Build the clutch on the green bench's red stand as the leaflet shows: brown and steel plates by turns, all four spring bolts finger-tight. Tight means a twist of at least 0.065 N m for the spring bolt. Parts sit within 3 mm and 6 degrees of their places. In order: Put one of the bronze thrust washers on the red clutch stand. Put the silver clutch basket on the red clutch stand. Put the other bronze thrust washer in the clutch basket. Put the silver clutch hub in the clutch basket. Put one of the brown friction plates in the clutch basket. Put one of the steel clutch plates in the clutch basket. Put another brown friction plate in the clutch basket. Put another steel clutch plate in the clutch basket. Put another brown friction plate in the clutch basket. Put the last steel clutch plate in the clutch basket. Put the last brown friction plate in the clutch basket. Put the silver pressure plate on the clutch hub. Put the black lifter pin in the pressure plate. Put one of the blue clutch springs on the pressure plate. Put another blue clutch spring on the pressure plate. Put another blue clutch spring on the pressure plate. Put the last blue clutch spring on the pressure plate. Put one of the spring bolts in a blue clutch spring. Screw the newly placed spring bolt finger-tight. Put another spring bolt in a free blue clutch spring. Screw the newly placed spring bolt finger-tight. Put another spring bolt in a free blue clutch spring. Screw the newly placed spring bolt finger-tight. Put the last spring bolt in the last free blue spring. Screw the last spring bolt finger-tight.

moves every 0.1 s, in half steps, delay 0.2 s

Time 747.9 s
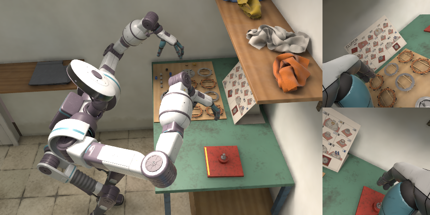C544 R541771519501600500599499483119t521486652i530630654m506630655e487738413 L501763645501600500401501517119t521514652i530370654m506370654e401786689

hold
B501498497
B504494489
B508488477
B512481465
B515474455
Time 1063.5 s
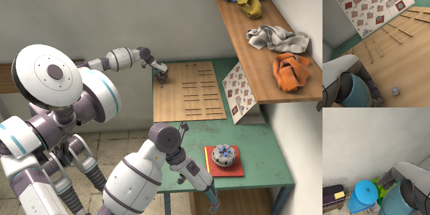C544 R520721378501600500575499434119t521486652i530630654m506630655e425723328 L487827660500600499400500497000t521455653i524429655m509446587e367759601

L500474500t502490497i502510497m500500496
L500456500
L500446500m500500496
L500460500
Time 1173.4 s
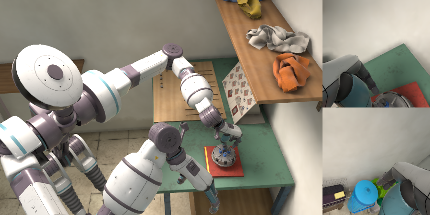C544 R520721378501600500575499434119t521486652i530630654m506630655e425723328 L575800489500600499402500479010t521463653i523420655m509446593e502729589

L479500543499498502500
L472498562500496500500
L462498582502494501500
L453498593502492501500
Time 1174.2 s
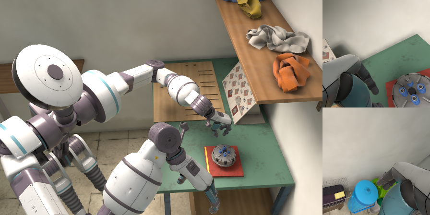C544 R520721378501600500575499434119t521486652i530630654m506630655e425723328 L565800511500600498403499474010t521463653i523420655m509446593e474761600

L451512603502484501500e390534521
L451514603502484501500e391526518
L451512603503484499500e391520513
L451514603502484501500e393516510
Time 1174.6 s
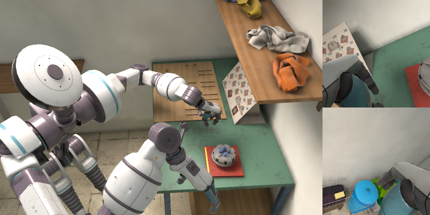C544 R520721378501600500575500434119t521486652i530630654m506630655e425723328 L555801532500600498406499465010t521463653i523420655m509446593e450771605

L451512603502484501500e398512505
L451512603502484501500e402506503
L451514603502482501500e403506499
L451512601502482501500e407504496
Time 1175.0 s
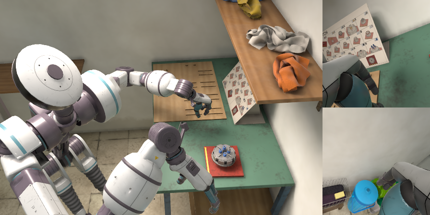C544 R520721378501600500575499434119t521486652i530630654m506630655e425723328 L545804553500600498411499454010t521463653i523420655m509446593e428774607

L451512601503482499500e411498494
L451514603503482499500e414496491
L451512603502482501500e420498489
L451512603502482501500e425496488
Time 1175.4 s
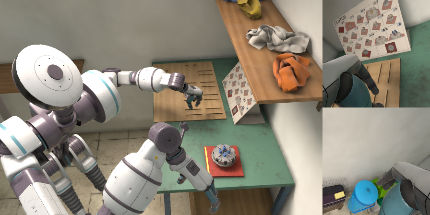C544 R520721378501600500575499434119t521486652i530630654m506630655e425723328 L535806574500600499417499444010t521463653i523420655m509446593e409775607

L451512603500482500500e430492488
L451514603500482500500
L449514602502482501500
L449512602503482499500
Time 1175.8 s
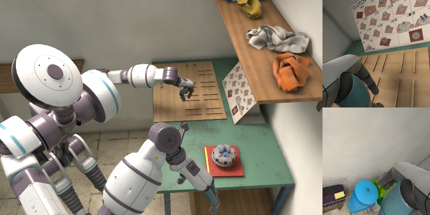C544 R520721378501600500575499434119t521486652i530630654m506630655e425723328 L525809595500600499425499434010t521463653i523420655m509446593e393774604

L451512601503484499500
L451512601502484501500e455488490
L451512601502484501500e462488491
L451512603502484501500e466490491
